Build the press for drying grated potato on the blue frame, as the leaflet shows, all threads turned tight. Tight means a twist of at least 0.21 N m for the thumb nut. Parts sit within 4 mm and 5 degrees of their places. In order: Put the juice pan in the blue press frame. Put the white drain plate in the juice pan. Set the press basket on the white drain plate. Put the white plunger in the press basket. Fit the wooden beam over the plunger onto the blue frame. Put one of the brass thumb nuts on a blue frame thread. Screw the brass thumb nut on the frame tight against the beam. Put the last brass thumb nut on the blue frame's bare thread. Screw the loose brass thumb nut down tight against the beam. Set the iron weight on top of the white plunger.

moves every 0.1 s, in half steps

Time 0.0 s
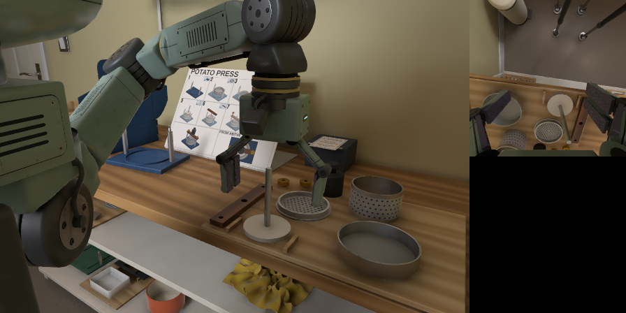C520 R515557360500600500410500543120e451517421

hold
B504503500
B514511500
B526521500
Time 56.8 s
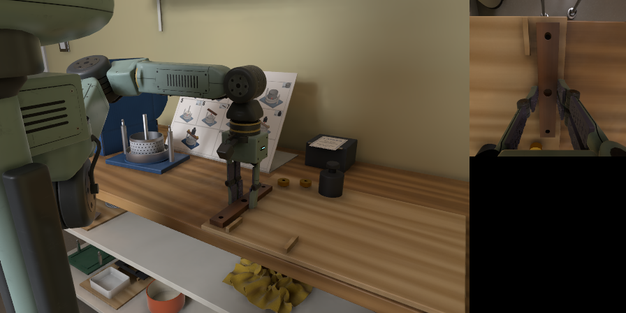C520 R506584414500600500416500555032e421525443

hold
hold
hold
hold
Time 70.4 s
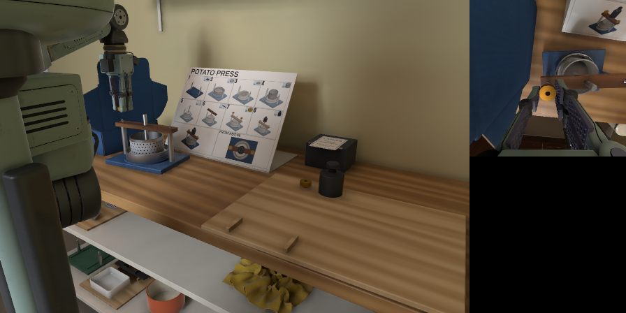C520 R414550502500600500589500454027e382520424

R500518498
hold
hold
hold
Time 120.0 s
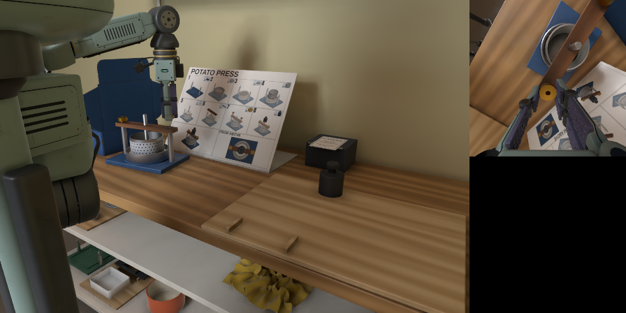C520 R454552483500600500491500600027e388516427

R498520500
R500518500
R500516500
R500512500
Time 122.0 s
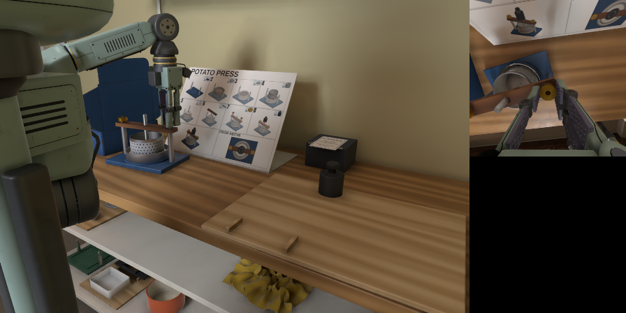C520 R453556483500600500566500425027e387525430

R502502502500620500500
R502502500500618500500e500500500
R502502500500618500500e502494498
R502502500500618500500
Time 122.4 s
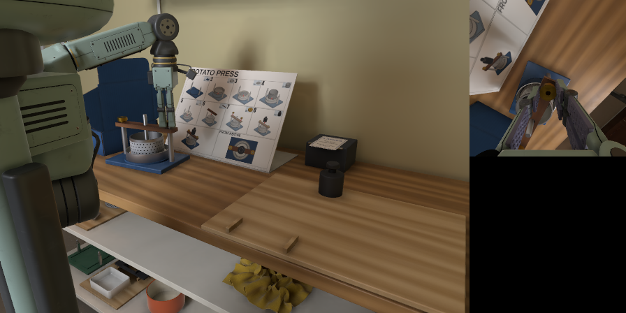C520 R453556484500600500487500401027e387524430

R502502500500618500500e500498500
R502502500500616500500e500500500
R502502500500616500500e502500502
R502502498500618500500e500500500
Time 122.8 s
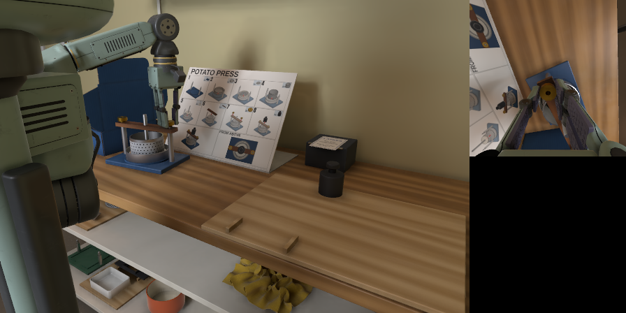C520 R454556484500600500418500443027e387524430

R500502498500618500500
R500502498500620500500e500498500
R500502498500616500500e500496498
R500502500500618500500
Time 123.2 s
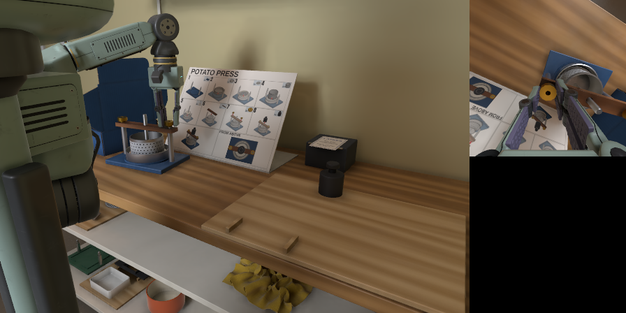C520 R454557484500600500403500523027e387524430

R500502500500608500511
R500502500500572500500
hold
hold
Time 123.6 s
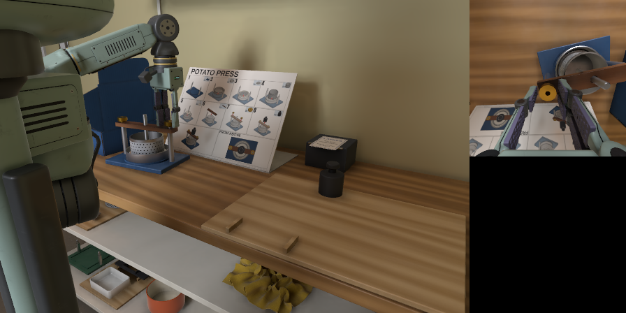C520 R454557484500600500421500561038e387528432

R500500500500500500500
hold
hold
R500500500500450500500
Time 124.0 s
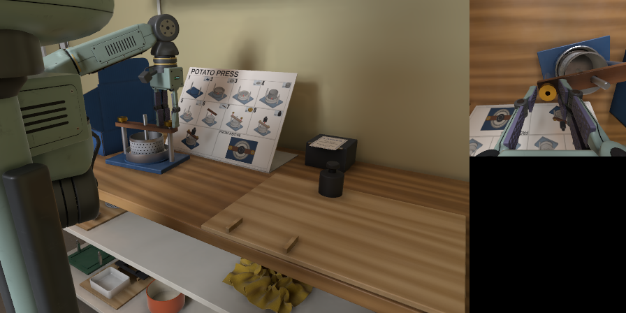C520 R454557484500600500420500560038e387528432

R500500500500400500500
R498498500500376500500e497466484
R498500498500376500500
R500500500500374500500
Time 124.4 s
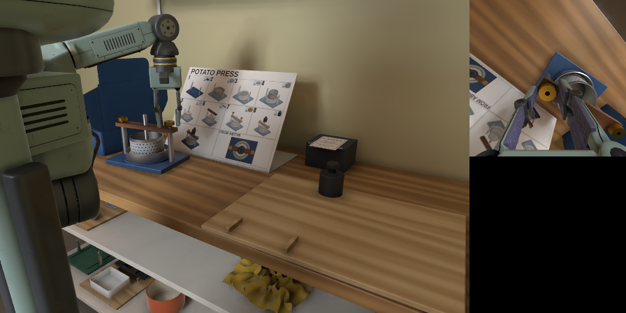C520 R453557483500600500403500477038e386522429

R502500500500376500500
R500498500500374500500e505460480
R498498500500376500500e501480490
R498500500500378500500
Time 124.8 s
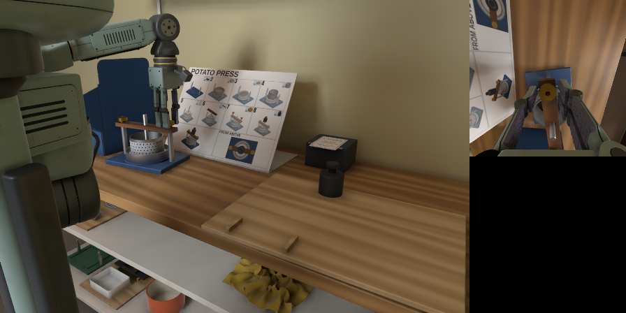C520 R454557484500600500456500410038e387516426

R500502500500374500500e498504502
R500500500500374500500
R502500500500376500500e498508502
R500500500500376500500
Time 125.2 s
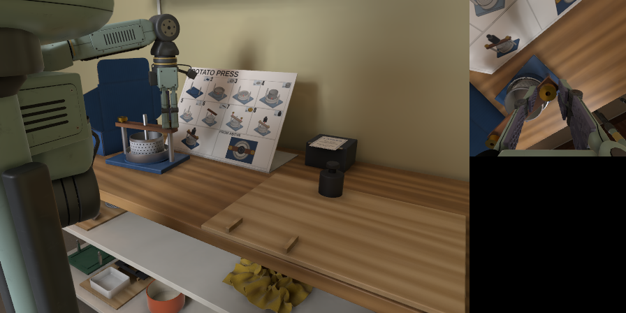C520 R454557484500600500544500410038e387515426

R500500500500374500500e498506502
R498498500500378500500e498498498
R500500500500378500500e498506502
R500500500500376500500e500498498
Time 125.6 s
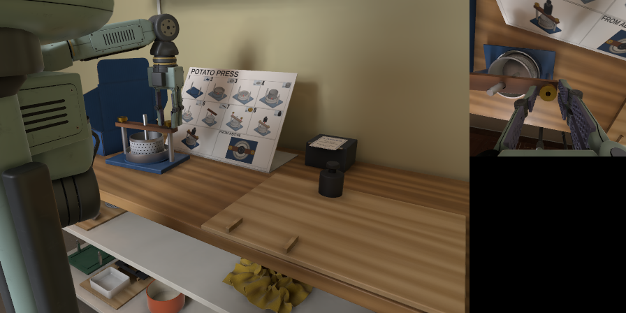C520 R453557484500600500597500476038e387515426

R502500500500374500500e500504502
R500500500500372502500e502498500
R500500500500374500500e500506504
R500500500500376500500e500498498
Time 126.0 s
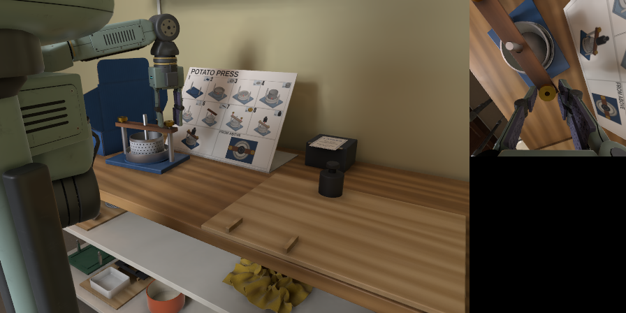C520 R454557484500600500579500562038e387516426

R500502500500376500500e498502500
R500500500500378500500
R500500500500384500479e500502502
R500500500500424500500
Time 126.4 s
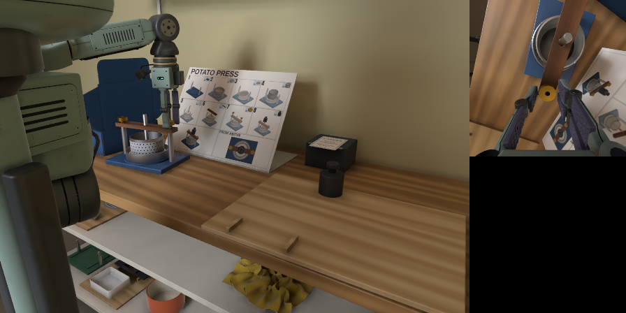C520 R454557484500600500507500600034e387515425

Re498514506
R500500500
R500500502500500500500
hold
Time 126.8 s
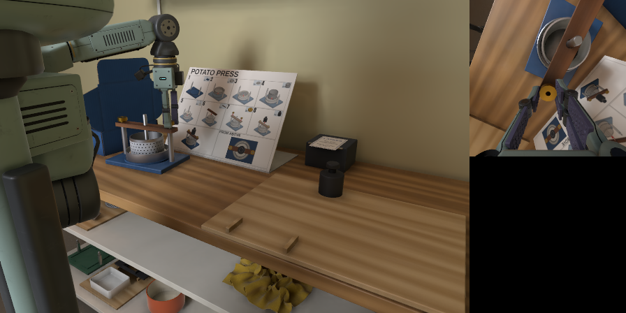C520 R454557483500600500502500600027e387516426

hold
hold
R500500502500550500500
R500500502500600500500
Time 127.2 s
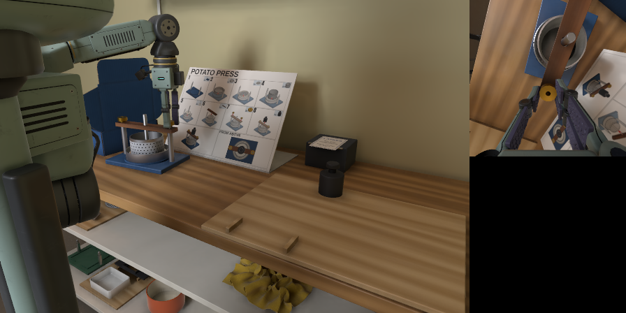C520 R454557483500600500523500597027e387517427

R500500502500626500500
R500500502500626500500
R500500502500624500500
R500500502500628500500e500514508
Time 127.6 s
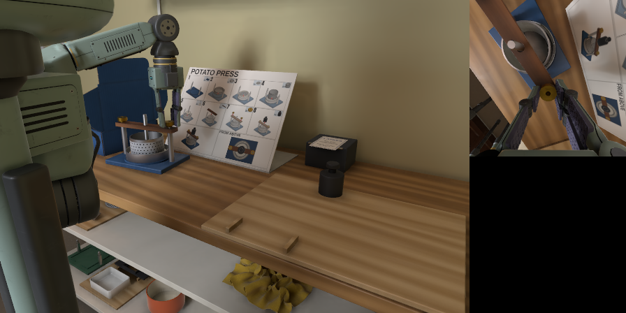C520 R453557483500600500590500543027e387523430

R502500502500630500500
R502500502500626500500e500498498
R502500502500626500500e500498498
R502500502500626500500
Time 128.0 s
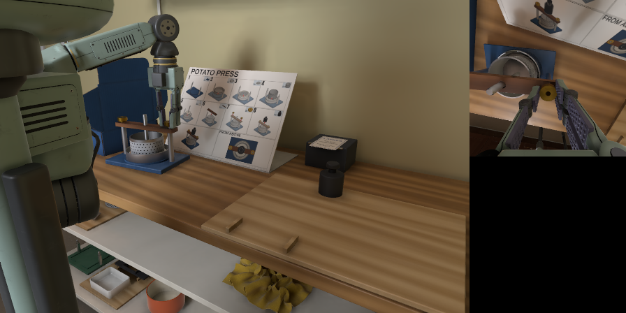C520 R453557484500600500590500457027e387524430

R502500502500624500500e500500500
R502500500500626498500
R502500500500628498500e500492496
R502500500500626500500e500496498
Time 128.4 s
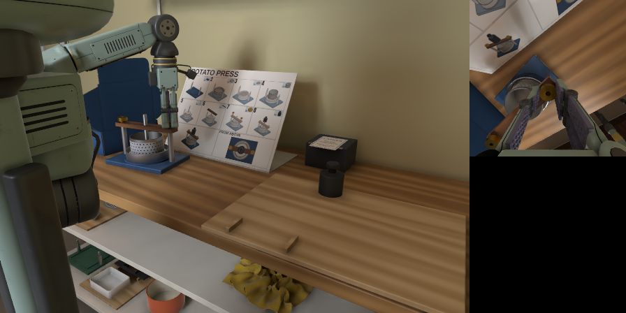C520 R453557484500600500523500403027e387525430

R502500500500624500500e500494498
R502500500500626500500e500498500
R500500500500626500500
R500500500500626500500e502498500
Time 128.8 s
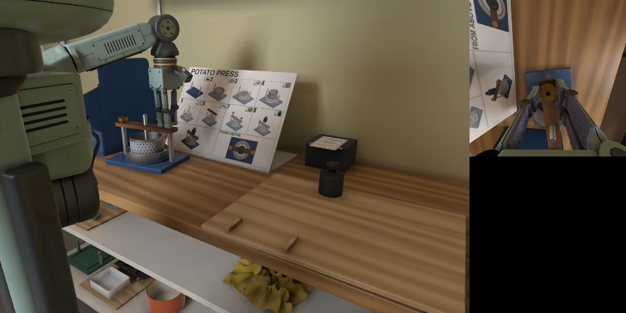C520 R454557484500600500438500422027e387525430

R500500500500626500500
R500500500500624500500e500496498
R500500500500624500500e500494498
R500500500500626500500
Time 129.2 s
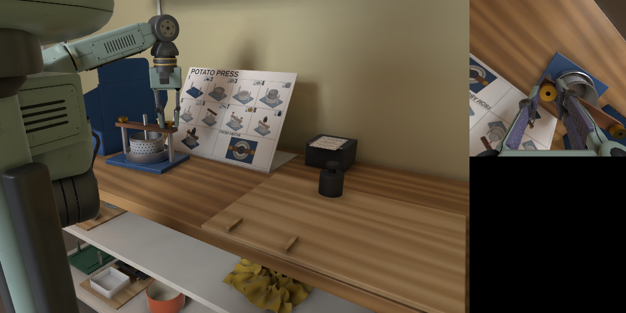C520 R454557484500600500400500499027e386524430

R500500500500624500500e502510506
R500500500500616500511e502496500
R498500500500574500500
R498500500500530500500
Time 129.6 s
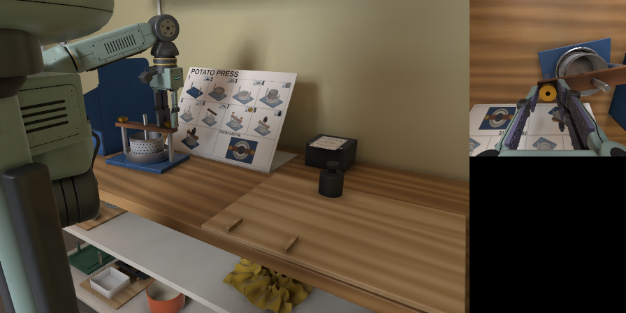C520 R453557484500600500420500561036e387525430

R500500500
hold
hold
hold
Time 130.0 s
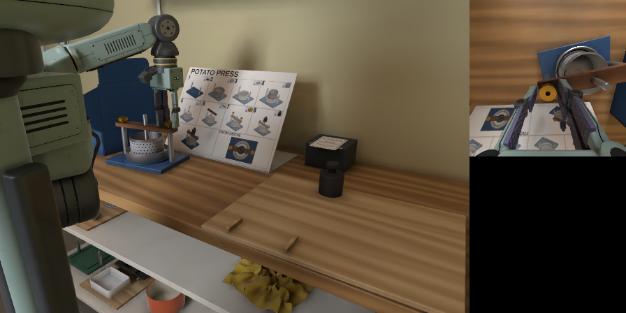C520 R454557484500600500421500561038e387525430

R500500500500450500500
R500500500500402500500
R500500500500376500500
R500500500500378500500e501462482
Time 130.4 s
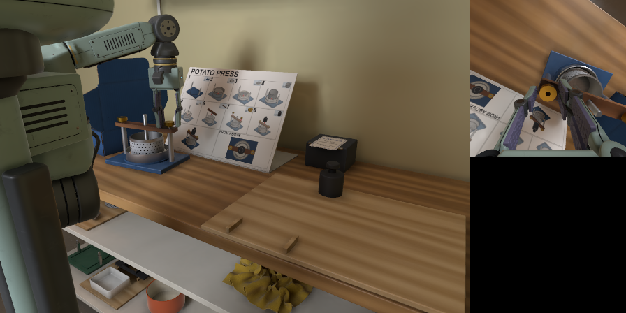C520 R454557484500600500400500499038e386521429

R500500500500376500500
R500498500500376500500
R500500500500376500500e502490494
R498500500500376500500e500500500
